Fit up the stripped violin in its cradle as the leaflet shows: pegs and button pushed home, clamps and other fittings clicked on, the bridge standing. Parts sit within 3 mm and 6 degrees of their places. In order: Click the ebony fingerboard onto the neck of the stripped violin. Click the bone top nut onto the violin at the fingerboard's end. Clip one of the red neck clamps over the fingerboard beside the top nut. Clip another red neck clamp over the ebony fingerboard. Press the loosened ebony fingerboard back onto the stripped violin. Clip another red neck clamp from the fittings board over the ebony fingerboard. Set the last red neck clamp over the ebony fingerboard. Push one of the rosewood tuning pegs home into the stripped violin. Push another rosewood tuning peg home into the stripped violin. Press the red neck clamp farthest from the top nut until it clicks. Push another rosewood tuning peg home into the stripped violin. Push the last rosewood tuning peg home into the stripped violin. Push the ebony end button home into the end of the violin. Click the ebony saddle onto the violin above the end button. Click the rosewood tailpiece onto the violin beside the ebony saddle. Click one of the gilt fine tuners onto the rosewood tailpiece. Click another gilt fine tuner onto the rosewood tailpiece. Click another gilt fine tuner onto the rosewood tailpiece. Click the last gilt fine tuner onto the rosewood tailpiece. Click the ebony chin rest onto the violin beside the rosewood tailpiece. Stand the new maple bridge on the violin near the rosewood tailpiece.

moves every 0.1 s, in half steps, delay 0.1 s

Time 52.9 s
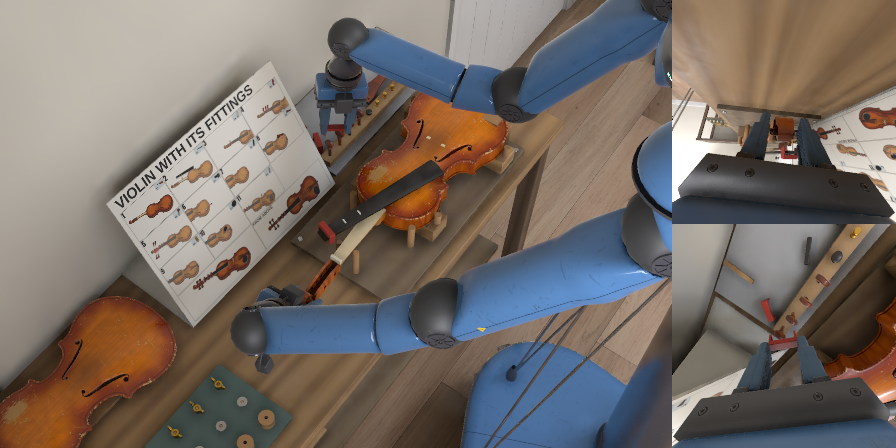C555 R485863558488599495598513517038e566807529 L473873465531570564415490552039e526798415

R470530519504490504500
R488516504502496502500
R498502500 L502498500
hold
hold
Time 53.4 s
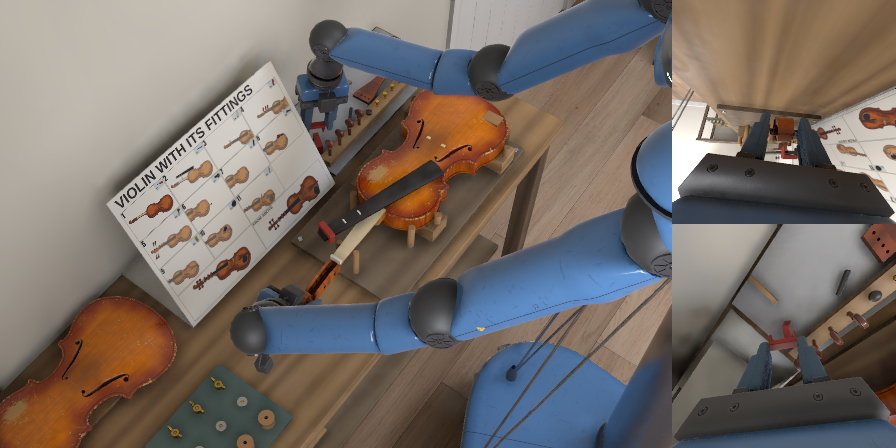C555 R477869564486599496595514528038e558800534 L473873465531570564415490552039e526797415

hold
hold
hold
R500514500
R498528500
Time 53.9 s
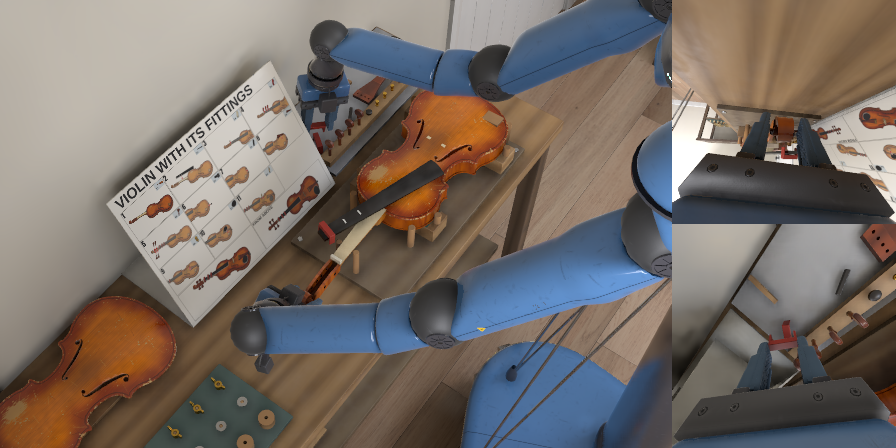C555 R477870564486599496595514527038e558800534 L473873465531570564415490552039e527798415

R498536500
R498538500
R500532500
R502522500
R502522500
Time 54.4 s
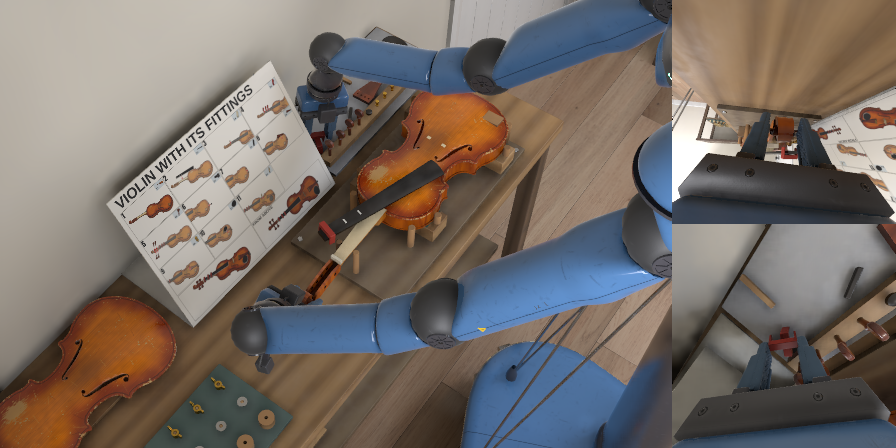C555 R477877564486599496595514527038e555797535 L474872465531570564415490552039e526798415

hold
hold
hold
hold
hold
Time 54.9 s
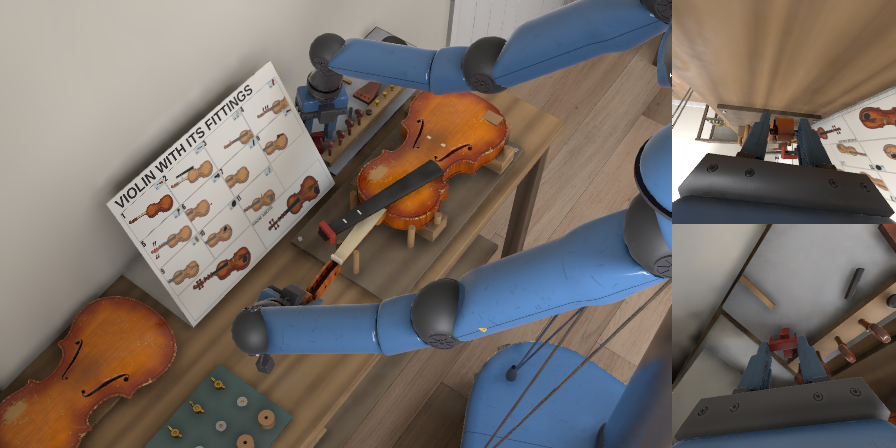C555 R477878564486599496595514527038e554797535 L474872465531570565415490552039e527798415

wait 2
R504512498
R504498498
R502480498
R498458500
R500450500
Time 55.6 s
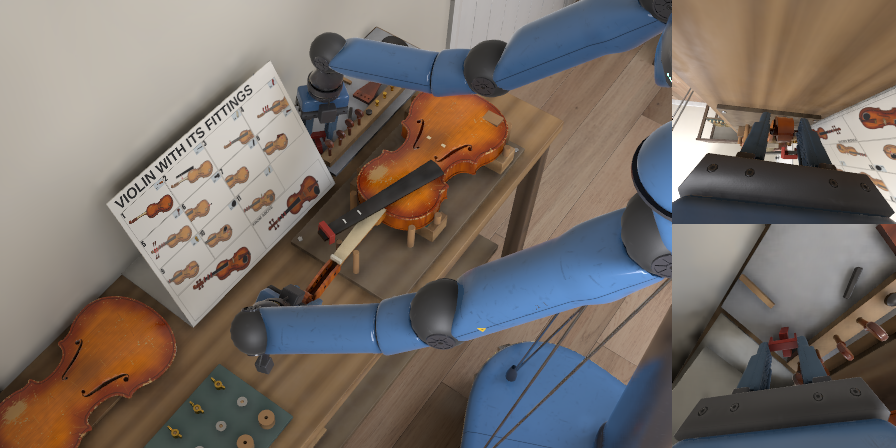C555 R477876564486599496595514527038e556798534 L473873465531570565415490552039e527798415

R502458500
R500472500
hold
hold
hold
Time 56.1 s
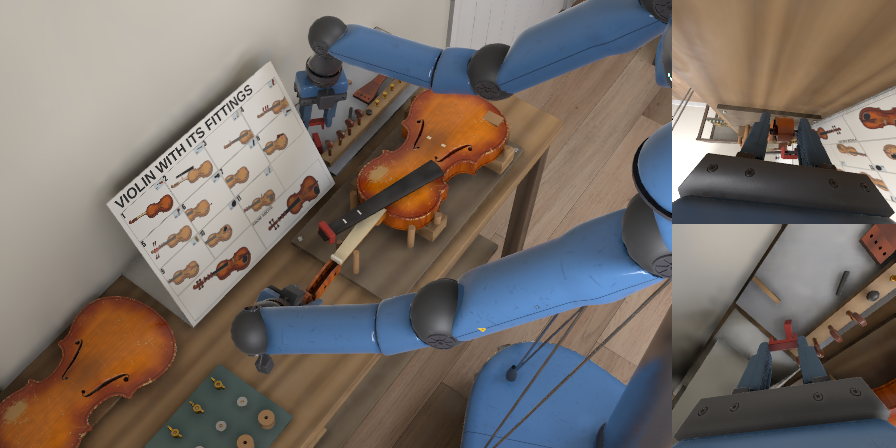C555 R477867564486599496595514527038e557800534 L473873465531570565415490552039e527798415

hold
R500500506
R500504510
R500510508
R500512504
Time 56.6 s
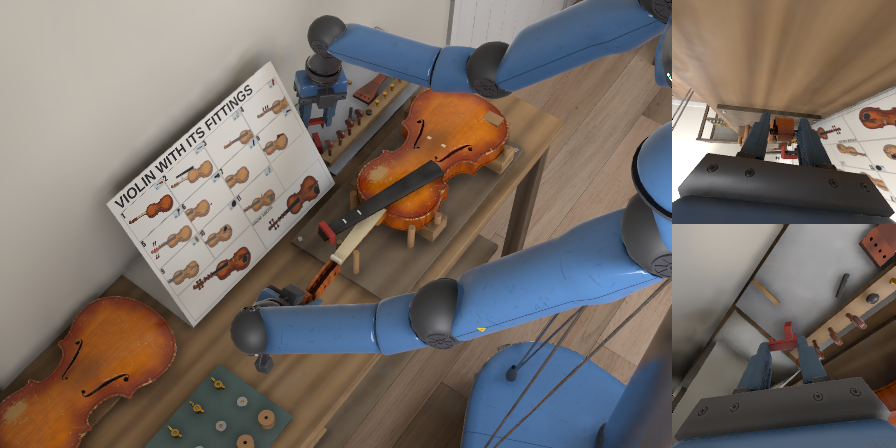C555 R477868565487599496595514527038e557799535 L473873465531570564415490552039e527798415

R500508502
hold
hold
hold
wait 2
R502514500
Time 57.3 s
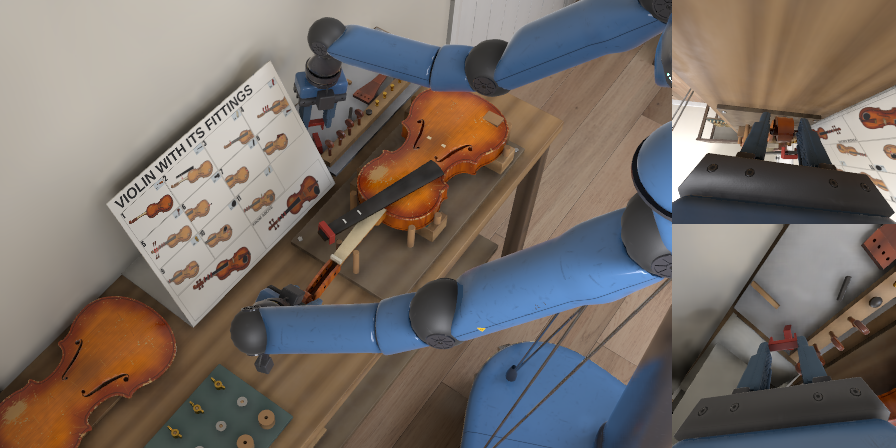C555 R476870566486599496595514527038e556798535 L473873465531570564415490552039e527798415

R502528500
R500536500500498500500
R500538500
R500532500
R502522500
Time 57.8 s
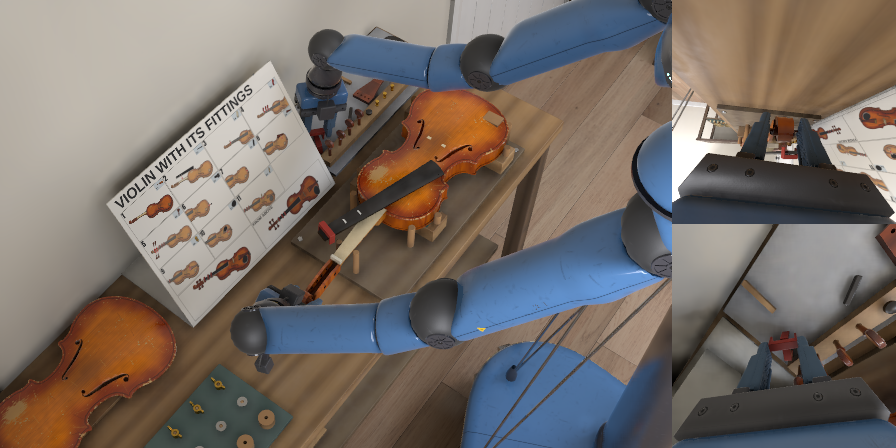C555 R477878566487599496595514528038e554796536 L473873465531570564415490552039e527798415

R502518498
hold
hold
hold
hold
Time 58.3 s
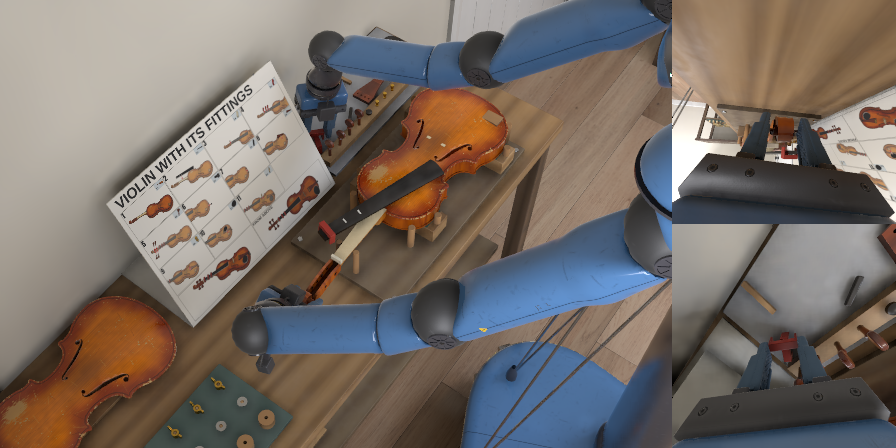C555 R476878566486599496595514528038e553795537 L474872465531570565415490552039e527798415

hold
R502510498
R502498498
R502480500
R502458500
R502450500
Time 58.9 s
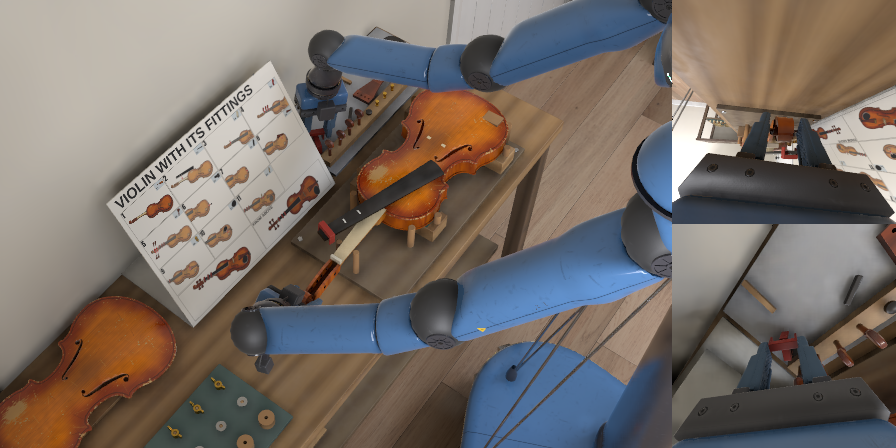C555 R476876566486599496595514528038e554797536 L473873465531570565415490552039e527798415

R502456500
R502474500
R500490500
hold
hold
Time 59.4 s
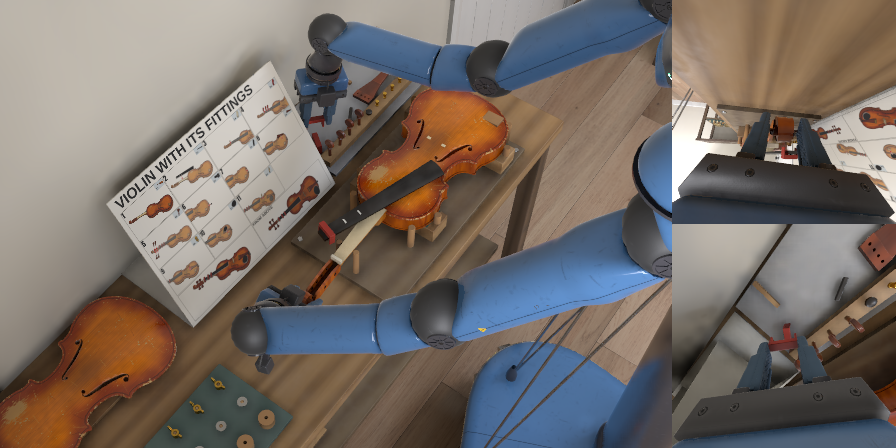C555 R477867566487599496595514528038e556799535 L473873465531570565415490552039e527798415

hold
R500492498498518502500
R500486498498536506500
R502484498496546508500
R502484498494554508500
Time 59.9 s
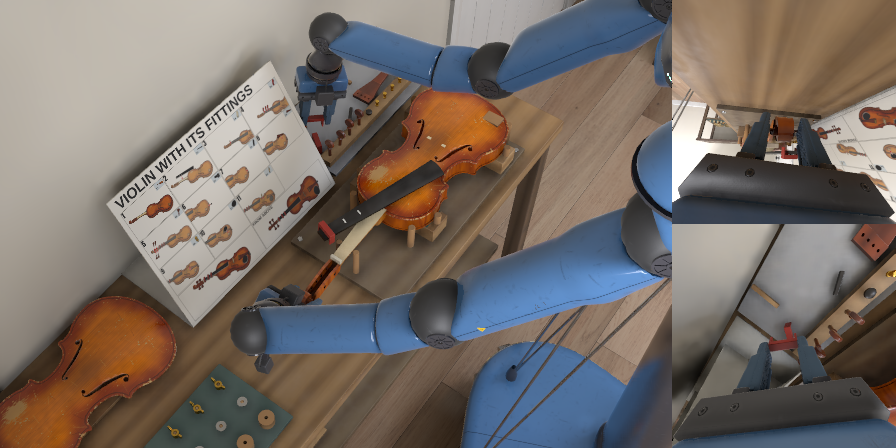C555 R476866566484599497598516515038e558800534 L473873465531570565415490552039e527798415

R502486500492558508500
R502490500490558506500
R500490500488556504500
R500492498488556504500
R500494498488558502500
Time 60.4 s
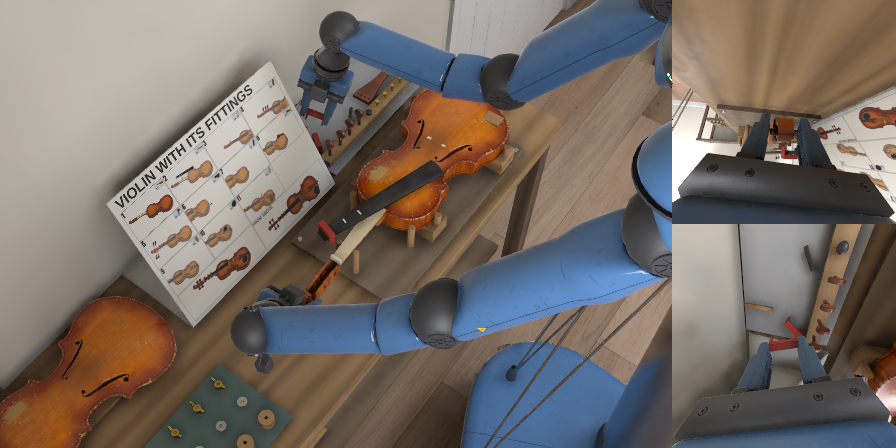C555 R477862566477597500590521462038e563804532 L473873465531570565415490552039e527798415

R500494498488558502500
R502496498486556502500
R502498498486556502500
R502498500486556500500
R500500500486556500500
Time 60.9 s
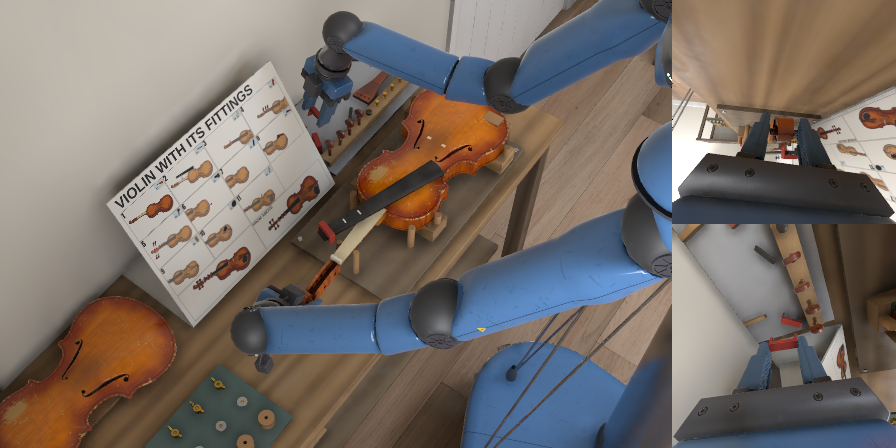C555 R477861565475597501556516419038e564805531 L473873465531570565415490552039e527798415

R500500498486558500500
R502500498484558500500
R502500498484556500500
R500500500486556500500
R500500498486558500500
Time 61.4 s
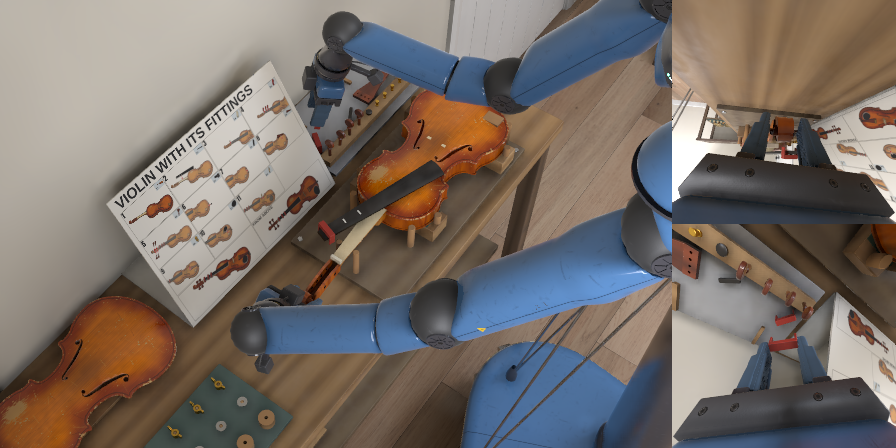C555 R477861565475597501506502400038e564805531 L473873465531570565415490552039e527798415

R500502498486558500500
R502504498486556498500
R502504498484556498500
R500504500484556498500
R500506500486556496500
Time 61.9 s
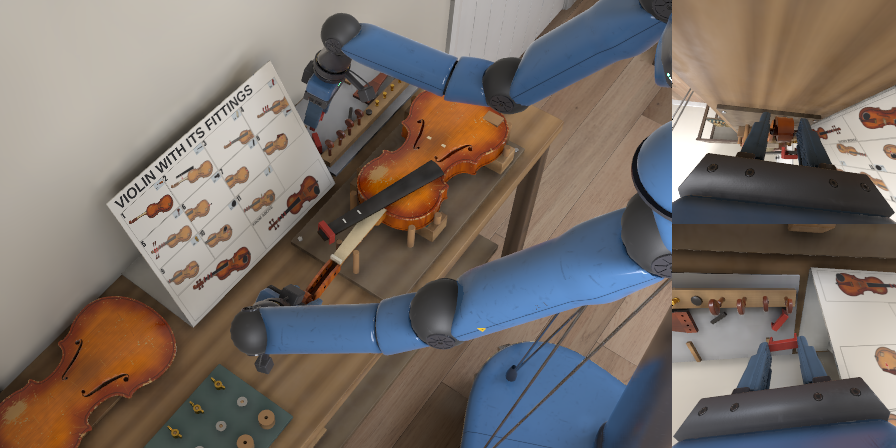C555 R477862564477597501453489412038e564805531 L473873465531570565415490552039e527798415

R500508498486556494500
R502510498486556494500
R502514498486556492500
R502518498486554488500
R500522500490540490500
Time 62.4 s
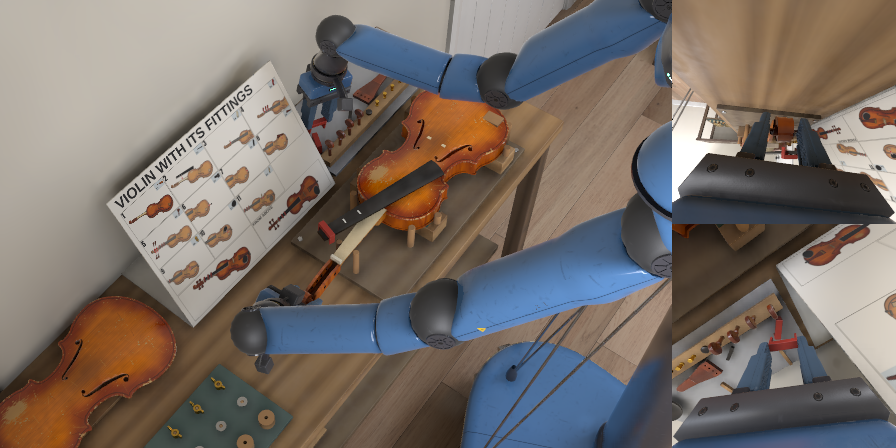C555 R477865564482598499415484451038e561803532 L473873465531570565415490552039e527798415

R500524500494526494500
R500514500496512498500
R500504500
R502500500500500500500
hold
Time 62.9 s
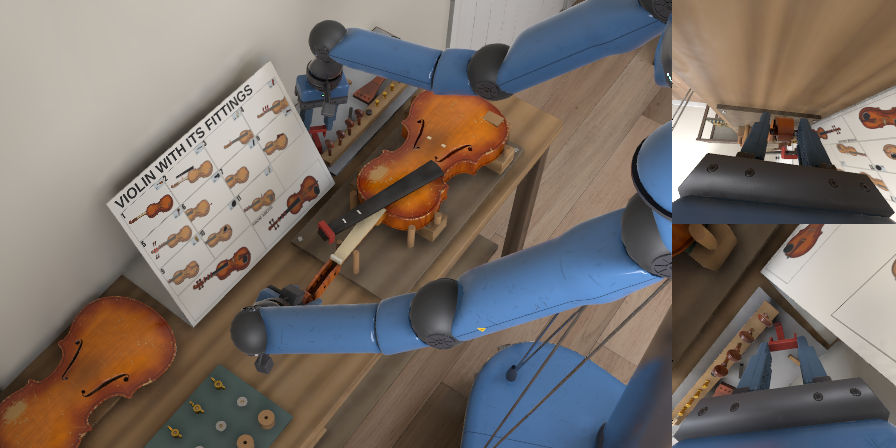C555 R477870564486599496405486471038e557800534 L473873465531570565415490552039e527798415

hold
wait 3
R500512500
R498526500
R498536500
R498538498
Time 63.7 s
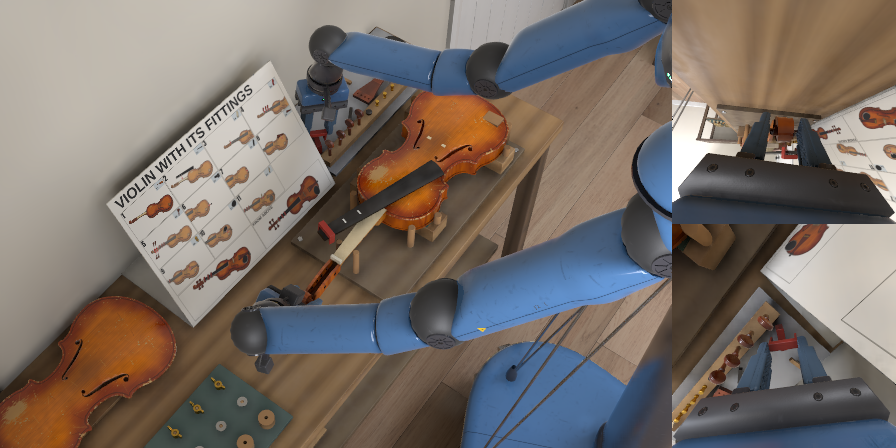C555 R477874564487599496405486471038e556799534 L473873465531570565415490552039e527798415

R500532498
R500520500
R502518500
hold
hold
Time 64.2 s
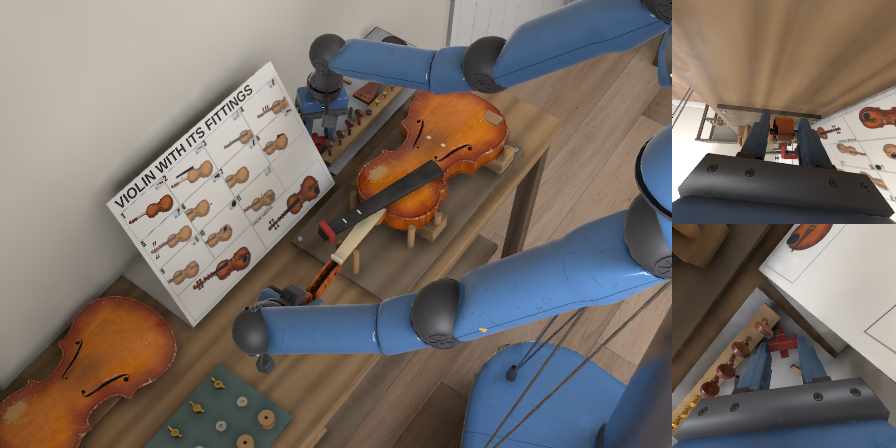C555 R477878564486599496405486471038e554796535 L474872465531570565415489552039e526797415

hold
hold
hold
R502510500
R502498500
R500478500
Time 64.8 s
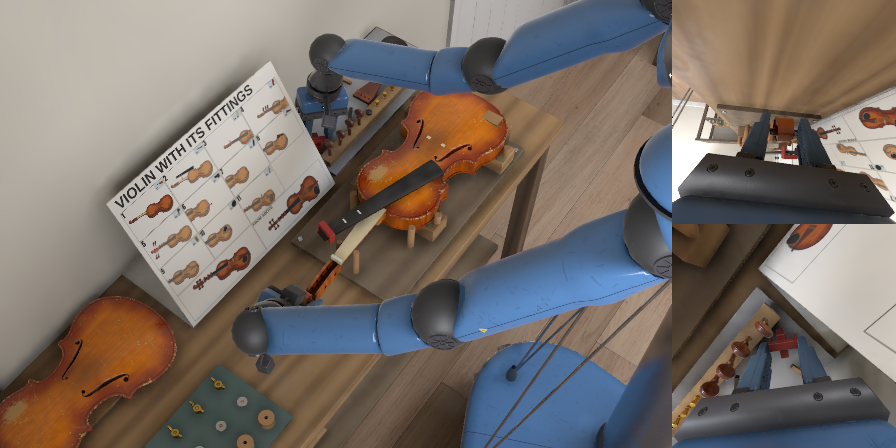C555 R477878564486599496405486471038e554797535 L473873465531570565415489552039e527798415

R500456500
R502450500
R502458498
R500474500
R500490500
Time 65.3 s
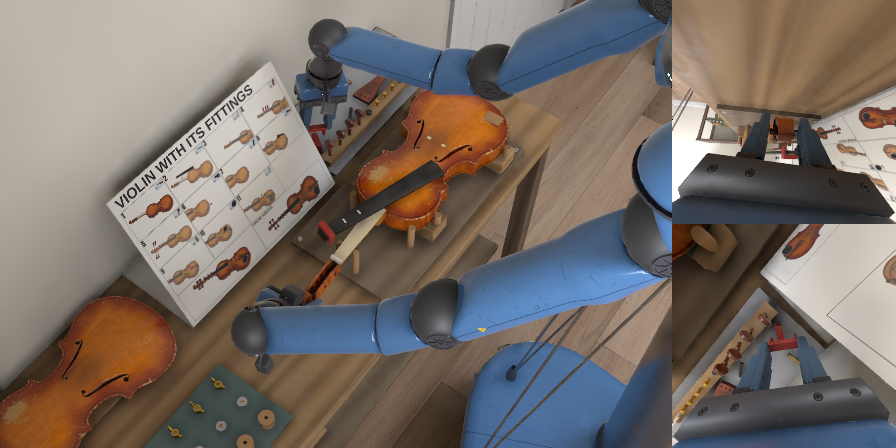C555 R477868564486599496405486471038e557800534 L473873465531570565415489552039e527798415

hold
hold
hold
R500500506
R498504510
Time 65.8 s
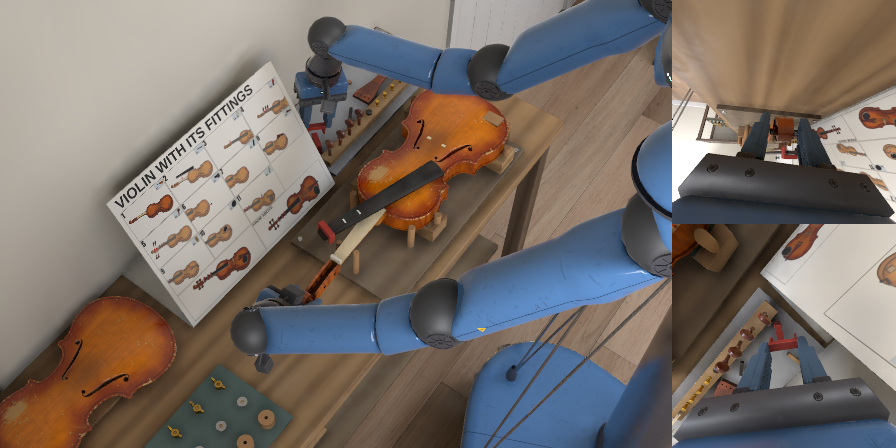C555 R477867564487599496405486471038e557800534 L473873465531570565415489552039e527798415

R496510510
R498512506
R500508502
hold
hold
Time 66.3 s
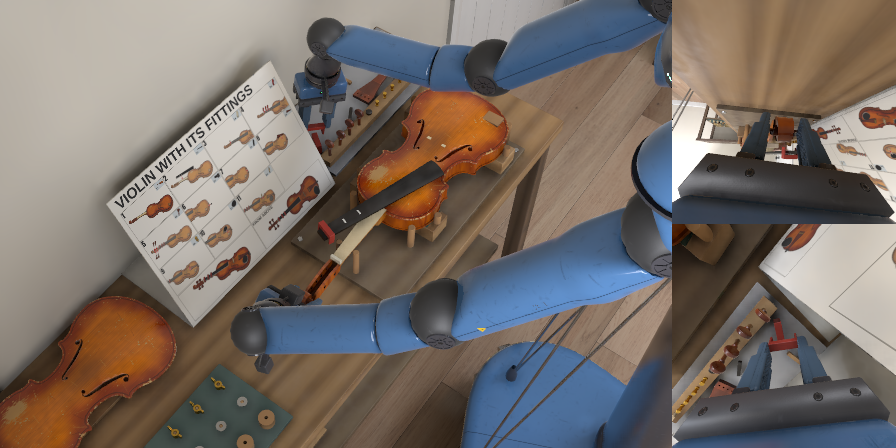C555 R476870566487599496405486471038e556798535 L473873465531570565415489552039e527798415

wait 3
R500512502
R500526502
R500536500500502500500
R500538500
R500532500
